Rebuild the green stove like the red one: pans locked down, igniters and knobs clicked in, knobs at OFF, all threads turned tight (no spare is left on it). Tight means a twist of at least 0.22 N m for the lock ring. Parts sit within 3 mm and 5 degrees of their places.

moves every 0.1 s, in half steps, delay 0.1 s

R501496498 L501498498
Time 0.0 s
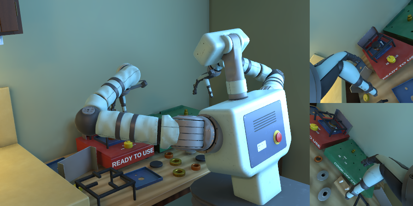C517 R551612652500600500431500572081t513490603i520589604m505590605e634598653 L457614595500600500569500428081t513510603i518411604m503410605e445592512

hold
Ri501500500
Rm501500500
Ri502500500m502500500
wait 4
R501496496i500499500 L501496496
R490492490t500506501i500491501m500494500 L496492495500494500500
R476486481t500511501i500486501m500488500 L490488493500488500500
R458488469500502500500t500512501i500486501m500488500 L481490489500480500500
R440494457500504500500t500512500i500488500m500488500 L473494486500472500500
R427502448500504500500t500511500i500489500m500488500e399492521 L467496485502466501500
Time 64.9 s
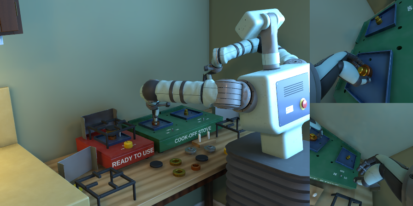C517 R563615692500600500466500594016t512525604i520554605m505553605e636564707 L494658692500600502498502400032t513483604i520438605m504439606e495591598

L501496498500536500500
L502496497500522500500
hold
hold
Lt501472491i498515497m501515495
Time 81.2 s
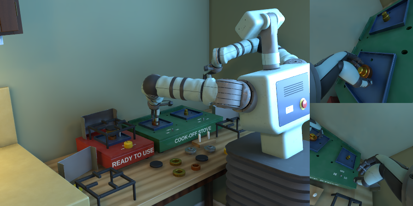C517 R563615692500600500466500594016t512525604i520554605m505553605e636564707 L494658692500600502516502401048t514491604i520430605m504431605e496587599

hold
hold
Lt500499500
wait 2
R497488486500494500500t500496500i500504500m500505500 L501496498
R494482469500488500500t500490500i500510500m500510500 L501492498
R489484449502480501500t500485500i500515500m500515500 L502478497
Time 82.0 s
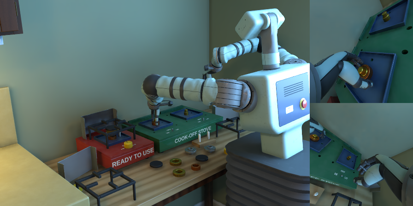C517 R562614690500600500463500593020t512523605i520556605m505556605e635564707 L494658692500600501516502401053t513493604i520428605m505428605e496587599

R482490427502472501500t500482500i500517500m500517500 L502464497
R476498411500468500500t500482500i500517500m500517500 L503446495500492500500
R474506403500464500500 L506426492500486500500
R474512400499462502500e439524483 L507414483498478499500e503436485
R475516401499462502500e437532482 L512410472498472499500e505430482
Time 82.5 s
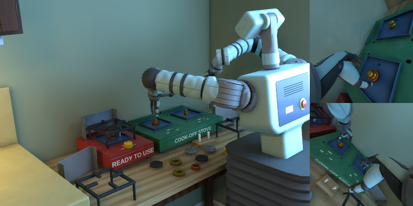C517 R556614668500600502438499578065t512500605i520578606m505578605e624562703 L494644691500600502524502403053t513493604i520428605m505428605e495579597

R477522402499462502500e436536476 L514414461500468500500e506430473
R476526404499462502500e437540472 L517422454500468500500
R474530403499462502500e437550469 L520434446498466499500
R475534405499462502500 L521444441496466499500
R477540407499462502500 L521454437497466501500
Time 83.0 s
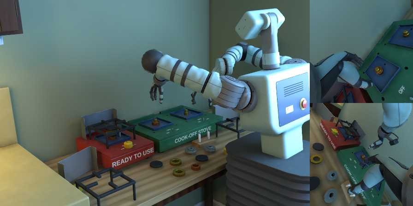C517 R548622642499600501414498551068t512499605i520579606m505579605e606571695 L498624679500600502552502415053t513493604i520428605m505428605e496560588

R475546408499462502500 L521462437498468499500
R476554411499462502500 L521472444498472499500
R478560415499464502500 L519484450497474501500
R481566422499464502500 L515494464497482501500
R484576428499464502500 L510500478498488499500
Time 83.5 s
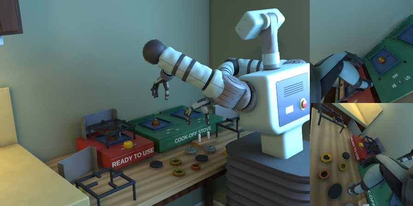C517 R541637617498600501402498518068t512499605i520579606m505579605e592587684 L503616663500600501573501432053t513493604i520428605m505428605e498550579

R485586437498466503500 L507502490
R488590451498468503500
R494584467499474502500
R496574481499480502500
R498556492499486502500
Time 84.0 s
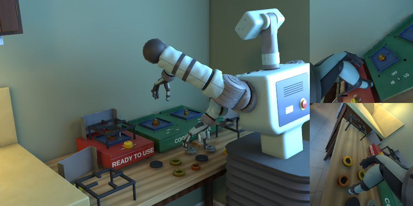C517 R537660603497600500401497489068t512499605i520579606m505579605e589608675 L503617661500600501576500435053t513493605i520428605m505428605e499549578

R501536498499490502500
R503518499
hold
hold
hold
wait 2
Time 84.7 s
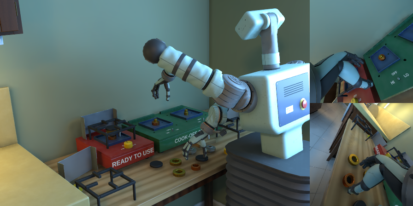C517 R536668602497600499402497482068t512499605i520579606m505579605e591614674 L503617661500600501576500435053t513493605i520428605m505428605e499549578

L504496501
hold
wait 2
R505514503502500501500t500504500i500496500m500495500
R505530503
R503536502t500504500i500496500m500495500
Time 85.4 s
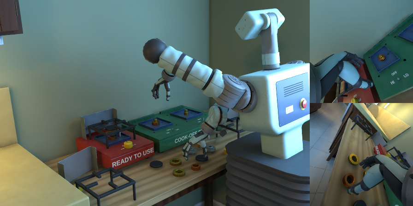C517 R537669602496600500402496482067t512499605i520579606m505578605e591615674 L504617661500600501576500435053t513493605i520428605m505428605e499549578

R503538502t500504500i500496500m500495500
R504530501t500504500i500496500m500495500
R503520499t500504500i500496500m500495500
Rt500504500i500496500m500495500
R503500499t500504500i500495500m500495500
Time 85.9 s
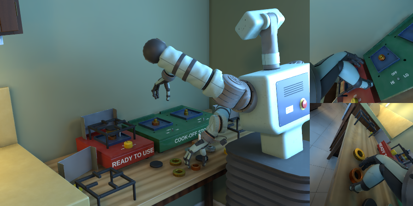C517 R537678603496600500402496482053t513506605i520572605m505570605e593621673 L504617661500600501576500435053t513493605i520428605m505428605e499549578

Rt500504500i500495500m500495500
Rt500504500i500495500m500495500
Rt500504500i500495500m500495500
Rt500504500i500495500m500495500
Rt500504500i500494500m500500499
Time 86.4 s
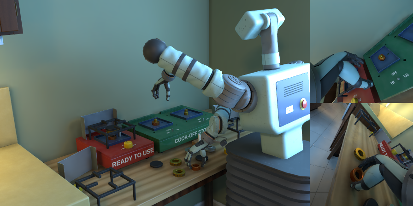C517 R537679603496600500402496482040t513511605i520565606m505563605e593621673 L504617661500600501576500435053t513493605i520428605m505428605e499549578

Rt500505500i500494500m500501500
Rt500500499i500499500m500499500
Rt501507499i499496499m500495499
Rt501515497i499493498m500492498
Rt502520496i499490498m500491497
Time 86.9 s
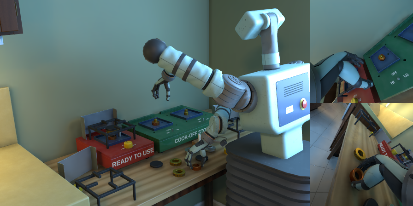C517 R537679603496600500402496482036t512513604i520561606m505561605e593621673 L504617661500600501576500435053t513493605i520428605m505428605e499549578

Ri499491498
Rt502520496i499490498m500490497
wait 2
R502486501
R502476501
R503462507500502500500
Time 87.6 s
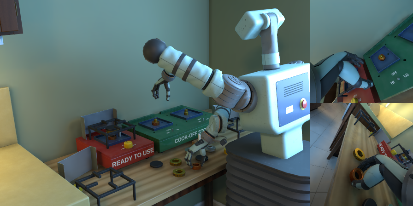C517 R537677603496600500402496482033t513515604i521560605m506560605e593620673 L504617661500600501576500435053t513493604i520428605m505428605e499549578

R503450517500504500500
R501440537500508500500e504460534
R501436559500510500500e513452548
R503440577500510500500e525452558
R502446589500510500500 L504498501
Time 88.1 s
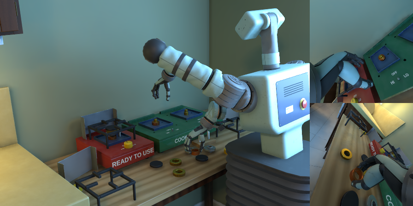C517 R537663613496600500401496489033t513514604i521560605m506560605e594612681 L504617661500600501576500435053t513493605i520428605m505428605e499549578

R502452596500512500500
R502458600501512498500
R501464602501512498500
R500468604500512500500
R501472605502512501500
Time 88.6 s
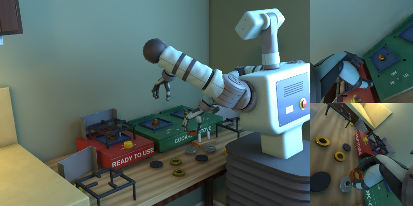C517 R537652641497600500400497500033t513514604i521560605m506560605e607601697 L504617662500600501576500435053t513493605i520428605m505428605e499549578

R501476605502512501500
R502478603500512500500
R501480605500514500500
R501482605500514500500
R501484605501512498500
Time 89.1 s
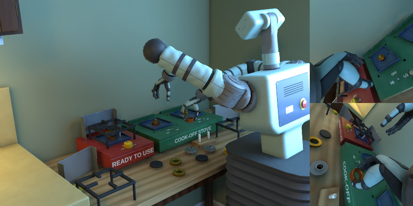C517 R537646670496600500401496512033t513514604i521560605m506560605e623595707 L504617662500600501576500435053t513493605i520428605m505428605e499549578

R500486607503512499500
R500488607502512501500
R501490605500512500500
R501492605502512501500
R501496605502514501500
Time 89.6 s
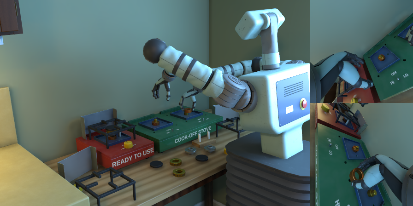C517 R537644700497600501403497523033t513515604i521560605m506560605e633592711 L504617662500600501576500435053t513493605i520428605m505428605e499549578

R501500602502512501500
R501504590502510501500e496502499
R501508576500510500500
R501510552
R501512527503504499500
